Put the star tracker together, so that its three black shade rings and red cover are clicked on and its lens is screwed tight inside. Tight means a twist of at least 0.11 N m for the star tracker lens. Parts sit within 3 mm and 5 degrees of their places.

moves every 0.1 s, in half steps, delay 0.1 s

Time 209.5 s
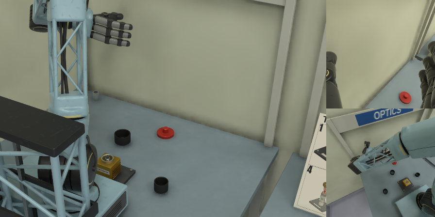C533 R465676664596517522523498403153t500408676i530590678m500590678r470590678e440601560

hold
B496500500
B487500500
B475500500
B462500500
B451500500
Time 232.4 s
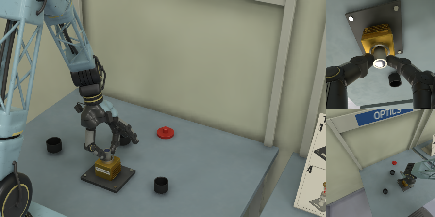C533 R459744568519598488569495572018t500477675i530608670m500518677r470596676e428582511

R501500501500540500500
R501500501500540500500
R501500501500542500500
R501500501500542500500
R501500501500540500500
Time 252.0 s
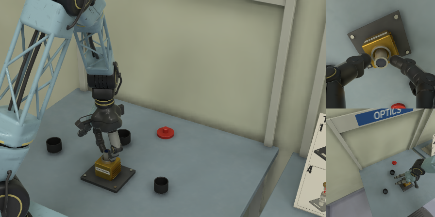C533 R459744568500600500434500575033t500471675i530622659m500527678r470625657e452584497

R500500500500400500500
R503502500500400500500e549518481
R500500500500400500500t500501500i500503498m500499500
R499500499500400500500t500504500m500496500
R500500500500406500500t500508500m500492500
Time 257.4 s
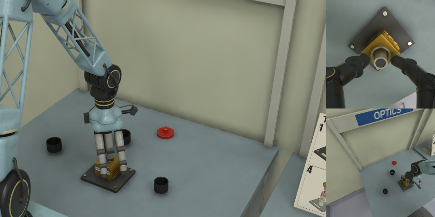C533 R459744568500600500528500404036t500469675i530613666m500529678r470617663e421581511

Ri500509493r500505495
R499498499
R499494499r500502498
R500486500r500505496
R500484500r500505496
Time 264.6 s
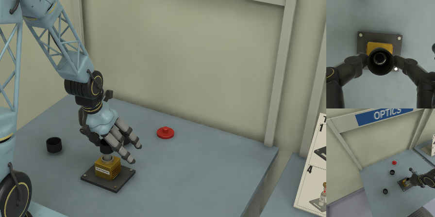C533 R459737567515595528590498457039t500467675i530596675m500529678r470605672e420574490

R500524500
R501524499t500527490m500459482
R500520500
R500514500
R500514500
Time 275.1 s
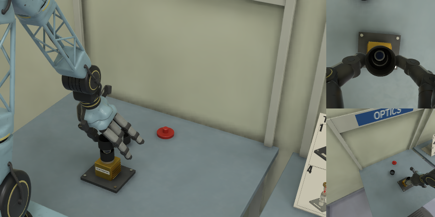C533 R458732567516594528590497457047t500463676i530608670m500533678r470595676e416573486

hold
hold
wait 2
R500506503t500516496i500502499m500476493r500503499
R500510503t500525492m500463486
R500512503t500527491m500461484r500501500
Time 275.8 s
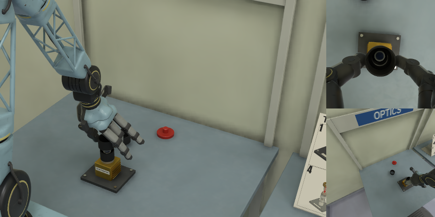C533 R458733567517594528590497457046t500464676i530609669m500533678r470597675e417573487

R500508500i500499500r500499501
R501508499t500525492m500462485r500498501
R500510500r500498501
R500512500
R500512500
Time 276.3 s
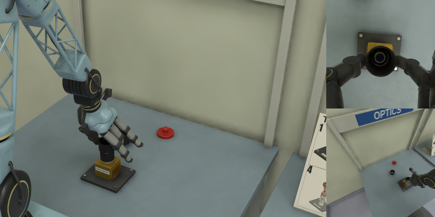C533 R458735567517594528590497457045t500464675i530602674m500533678r470596676e417574490

R500512500m500463486r500499500
R500516500
R500522500
R501524499
R500522500t500525492m500461485
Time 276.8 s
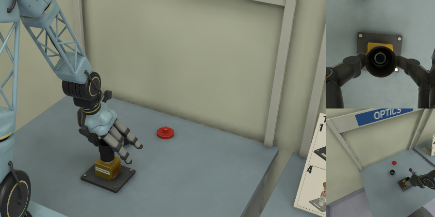C533 R458737567517594529590497457045t500465675i530602674m500533677r470595676e418574492

R500522500
Rt500526492m500459484
Rt500527491m500458483
Rt500526492i500506497m500460485r500499500
R501514499t500520495i500505497m500468490
R501510499t500514497m500476494
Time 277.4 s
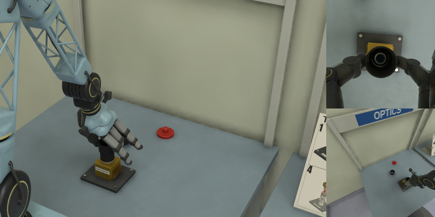C533 R458737567517594529590497456045t500465675i530603673m500533677r470594676e418574492

R501506499t500512498i500501499m500480496
R500504500t500510499m500484497
R500502500t500509498m500486497
R500498500t500508499i500497501m500488498r500501500
R500494500t500507499i500496502m500489498
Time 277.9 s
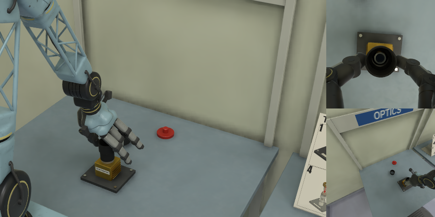C533 R458737567517594528590497456047t500464676i530606671m500534678r470593676e418574492

R500488500t500506499i500495503m500490498
Ri500495503
R500492500i500497501m500491498r500501499
Rt500506499i500500499r500503499
Ri500501499r500504498
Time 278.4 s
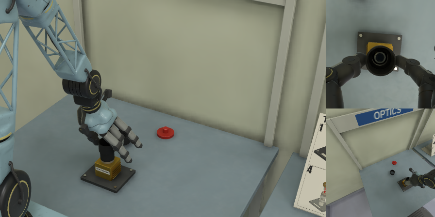C533 R458736567517595528590497457048t500463676i530599675m500534678r470595676e417574490

Rt500504499i500499500m500493498r500502499
R500496500t500501500i500499501m500498500r500499500
R500494500t500499500m500501500r500497501
R500488500
R499482499t500499500m500501500
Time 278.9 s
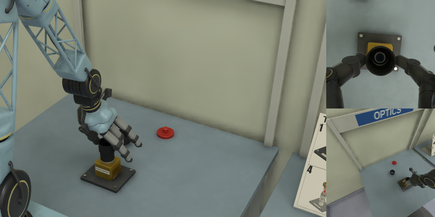C533 R458735567517594528590497457050t500462676i530599675m500536679r470596675e417574490

R500476497t500499500
R500474497t500497500m500503500
R500482500t500494500i500508495m500506500r500510496
Rt500494500i500516490m500506500r500515492
Ri500516490r500520488
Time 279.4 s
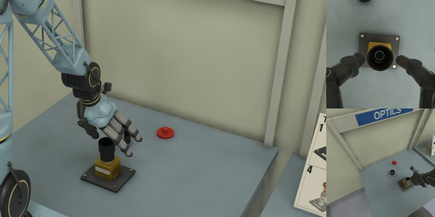C533 R458730567517594528590497457058t500458676i530603672m500540679r470601673e416572484

Ri500515489r500516489
R501498501i500511492r500513490
R503484514i500508494r500508493
R506474534t500499500m500501500r500506496
R510490566500498500500t500495500i500501499m500505500
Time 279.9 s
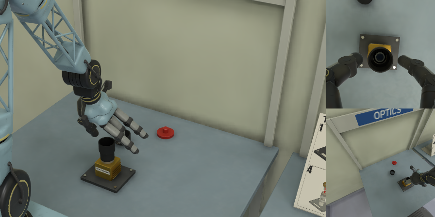C533 R459728569517594528590497457064t500456676i530624658m500542679r470622659e415572484

R515522590500496500500t500494500i500501499m500506500r500502499
R518546605500494500500
R518552602503494500500i500503497
R516552600503494500500
R516556600
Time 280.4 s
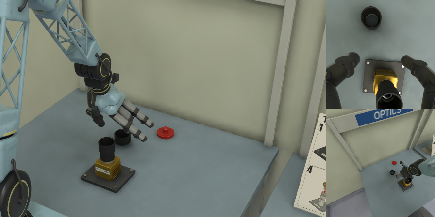C533 R463735592515595529592497460075t500450676i530622659m500548679r470625657e421578504

R516560597504496499500
R515560588504496499500
R512558565i500504496
R506550542501498499500
R503530520
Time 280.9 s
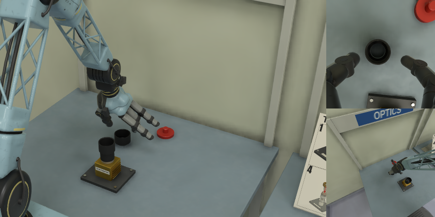C533 R467750614515594530593497463075t500450676i530622659m500548679r470625657e427591527

R500510506
R500500500503500500500
hold
hold
R499520499
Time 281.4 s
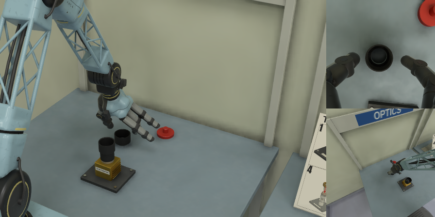C533 R467753616515594531593497463075t500450676i530622659m500548679r470625657e429594531

R496538499t500502500i500502498m500498500
R497548500t500505500m500495500
R499538501t500503499i500502498m500495499r500499501
R499524499t500501500i500503497m500499500r500500499
Rt500501500m500499500
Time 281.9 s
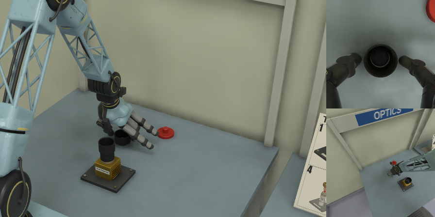C533 R466761616515594531593497463067t500453676i530621660m500544678r470624657e430598536

Rt500504499i500503497m500494499r500499500
Rt500501500i500504496m500498500r500503497
Rt500504500m500496500
Rt500506500m500496500
Rt500510500m500495500
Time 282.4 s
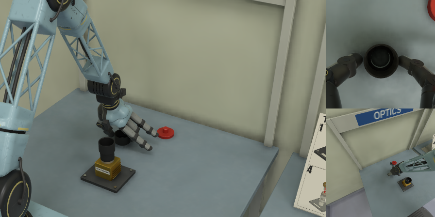C533 R466762615515594531593497463061t500456676i530620661m500540678r470620661e430599537

Rt500505500m500495500
Rt500501500m500498500
Rt500502499i500503497m500492498r500503498
Rt500506499i500499501m500487497r500498501
Rt500508498i500495504m500486497r500494505
Rt500509498i500493505m500486497r500492506
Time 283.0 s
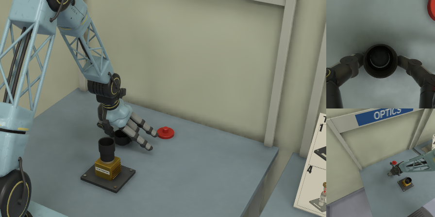C533 R466762615515594531593497463054t500460676i530618662m500537678r470621661e430599537

Rt500510498i500493505r500492506
Ri500493505r500492506
Ri500492505r500492505
R500494500
R500474500
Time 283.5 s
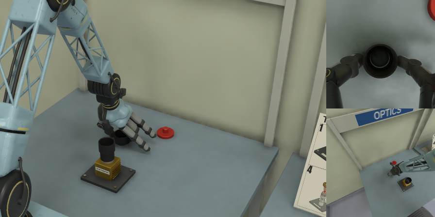C533 R466762615515594531593497463053t500460676i530608670m500536677r470609670e430599537

R501448499i500496502r500495502e494472463
R500420494500502500500i500496502r500494503e485458446
R500404489i500496502r500494503
R494400477500502500500i500496502r500494503
R493404462500504500500
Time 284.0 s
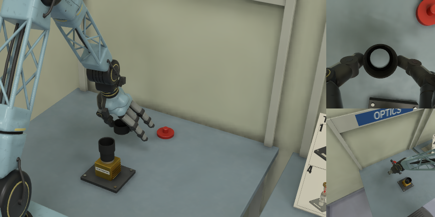C533 R466747614515594531593497463053t500460676i530601674m500536677r470600674e427591527

R492414442
R489428425499504501500i500498501r500498501
R488446412499504501500
R486458405497504500500
R484470400497504500500
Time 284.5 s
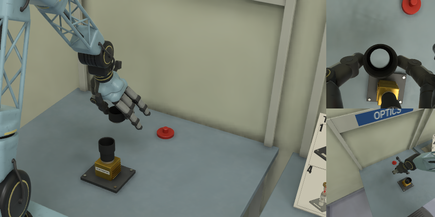C533 R464727599516594531591498460053t500460676i530598675m500536677r470595676e420578504

R484478397
R485486398500504500500
R486492405
R488506427
R494518452
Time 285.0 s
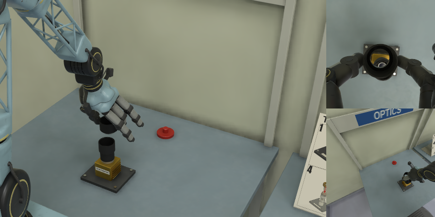C533 R459721574517594531590497457053t500460676i530597676m500536677r470595676e414572481

R498518479
R499506493
hold
hold
R501508501499502501500t500512497i500500499m500482496r500502499
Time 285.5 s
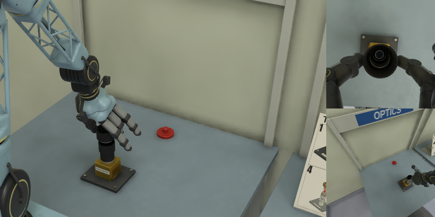C533 R458724567517594530590497457053t500460676i530597676m500536677r470595676e414571478

R503514500t500522494i500503498m500468490r500505497
R501514501t500532489i500502499m500454481r500504498
R500508500i500499500r500501500
R500508500t500532490i500497501m500454481r500498501
R500510500t500531490i500497501r500496501
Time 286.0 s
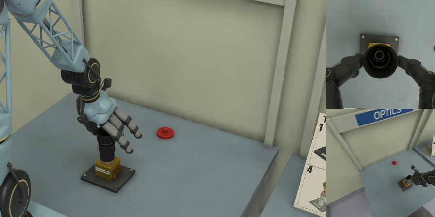C533 R458726567517594529590498456051t500461675i530598675m500536677r470599674e414572481

R500512500m500455482r500497501
R500510500
R501512499
R501516499
R500522500t500530491i500499501m500456483
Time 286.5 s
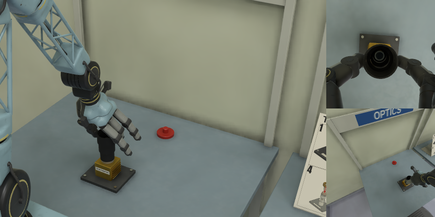C533 R458728567517594530590498456051t500462675i530596675m500536677r470595676e415572483

R500526500
R501524499499500501500
hold
hold
Rm500455482r500499500
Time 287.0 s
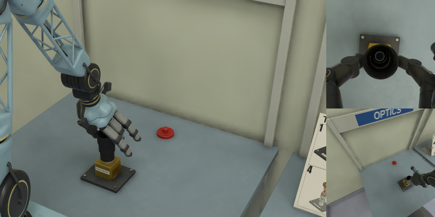C533 R458729567517594530590498456051t500462675i530595676m500536677r470595676e416572484

R500520500t500528492i500499500m500458484
R500516500t500522494i500498501m500466489r500498501
R500510500t500516497i500498501m500474494
R500506500t500512498m500480496
R500504500t500510499i500500499m500483497
R500502500t500509499i500501499m500486498r500501500
R500500500t500508499m500488498
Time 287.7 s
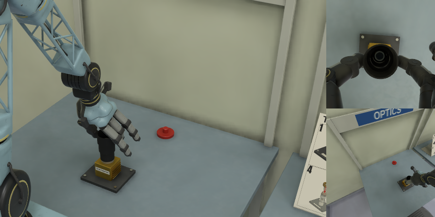C533 R458729567517594530590498456052t500461675i530592677m500536677r470593677e415572483

R499494501t500507499m500489498
R499488501i500501500m500490498
Rt500506499m500491498
R500492500i500502499r500501499
Rt500505499i500502499m500491498r500503498
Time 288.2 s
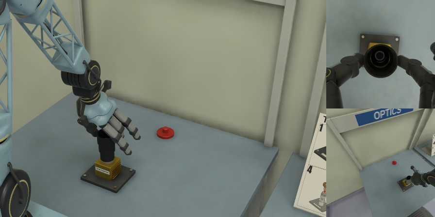C533 R458728567517594529590498456054t500461676i530594676m500537678r470594677e415572482

Ri500503498r500504498
Rt500504500i500502499m500493499r500503499
R500496500t500501500i500500501m500498500r500499501
R500494500t500499500i500498501m500501500r500497501
R500488500r500497501
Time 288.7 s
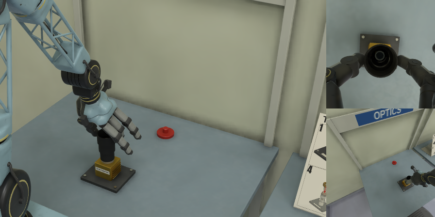C533 R458727567517594530590498456055t500460676i530597675m500538678r470598675e415572482

R499484499t500499500
R500476497t500499500m500501500
R500474500t500497500m500503500
R500482500t500493500i500510495m500507500r500510495
Rt500494500i500520489m500506500r500517491
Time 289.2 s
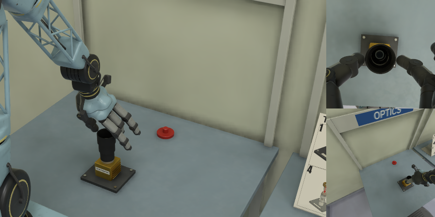C533 R458722567517594530590498456059t500458676i530595676m500540678r470595676e414571477

Ri500520488r500517490
Ri500518488r500516489
R501496501i500512491r500514490
R509484511i500507494
R520472525t500502500i500503497m500498500r500506495
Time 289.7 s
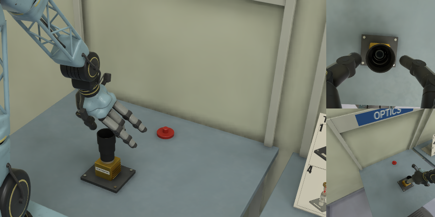C533 R458721567517594530590498456070t500453676i530622660m500546678r470619662e413571476

R539486549501500501500t500505500m500495500
R553510572t500509500m500491500
R562532583501502501500t500511500m500489500
R562538583t500511500m500488500
R561540580504502501500t500503500i500503497m500495499r500502498
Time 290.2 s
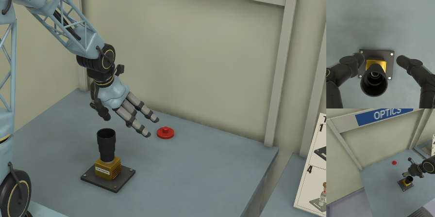C533 R469721581516594530590499456055t500460676i530621660m500538679r470622659e418573489

R561544580504502501500t500501500i500504497
R561546580504504501500t500503500m500498500r500503497
R560544579504504501500t500503499i500503497m500496499r500503497
R559544580504502501500t500506498i500498501m500491498r500501499e563548570
R560544582504502501500t500502500i500501499m500499500r500503497
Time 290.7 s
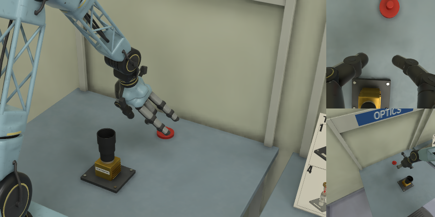C533 R484732602515594531589501454041t500466676i530624658m500530678r470621660e431584512

R560546579504502501500t500502500i500501500m500498500r500503497
R557548579504502501500t500500501i500502498m500503501r500505496
R556550577506502500500
R554550570506502500500i500501499
R539548552i500505496
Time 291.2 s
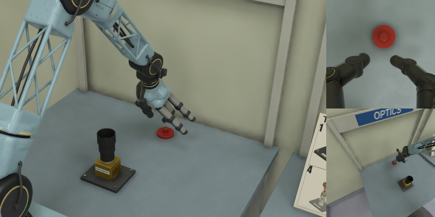C533 R500744622514594533588504452036t500469676i530621660m500528677r470623658e446598529

R524542532i500505496
R510526515i500502498
hold
R500500500i500501499
hold
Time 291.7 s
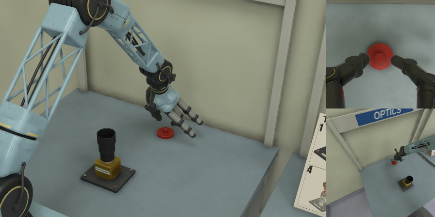C533 R506753630514593534588505452037t500469676i530623659m500529678r470625657e452607537

R500504500
R496518501
R494534503t500502500i500502498m500499500
R497544503t500505500m500496500
R499538501
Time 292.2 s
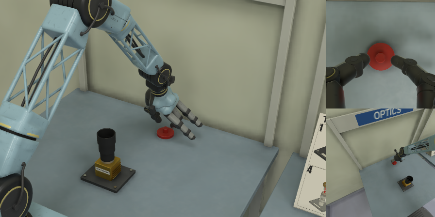C533 R505757630514593534588505452037t500469676i530623658m500529678r470625657e453609538

R499522499t500502500i500501499m500498500r500499501
Rt500505499i500499500m500493499r500497503
Rt500501500i500502498m500501500r500499500
Rt500503499i500502498m500497499r500499500
Rt500506499i500501499m500493498r500497502
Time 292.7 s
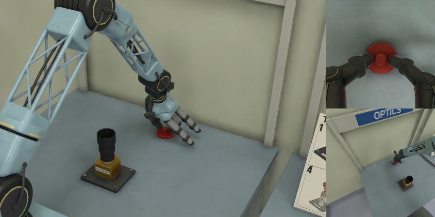C533 R505762630514593534588505452025t500474675i530619662m500523677r470623659e454611540

Rt500502501i500505496m500498501r500504496
Rt500503501m500498502
Rt500499500m500501500
Rt500503499i500501499m500495498r500504497
Rt500506497i500495504m500490496r500499501
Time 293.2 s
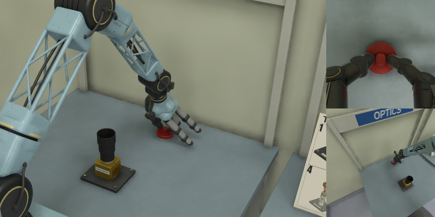C533 R505762630514593534588505452020t500477676i530622659m500521678r470619662e454611540

Rt500507497i500492507r500494505
Rt500508498i500492506m500490497r500491507
Ri500494504r500492506
Rt500507498i500495503r500494504
R500500500t500507498i500494504m500489497
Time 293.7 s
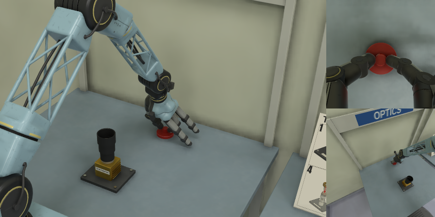C533 R505762630514593534588505452017t500479675i530611668m500519677r470612667e454611540

Ri500493504r500496502
R500496500i500493504r500495503
R499472499t500508497m500489496r500494503
R496446493i500496502r500494503
R483424475
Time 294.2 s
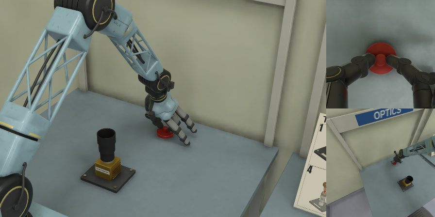C533 R505760630514593534588505452017t500479675i530602673m500519677r470605672e454610540

R470418456i500496502r500495502
R457422441499498501500r500495502
R451428433499496501500i500497501r500495502
R448436427
R446440424499496501500i500498501r500498501
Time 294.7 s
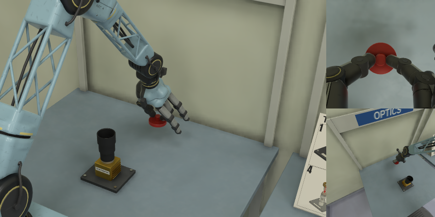C533 R497741619513593535588505453017t500479675i530598675m500519677r470597675e444595525

R444444423
R443448421497496500500
R441448420497496500500
R441448420499496501500
R444448420499496501500
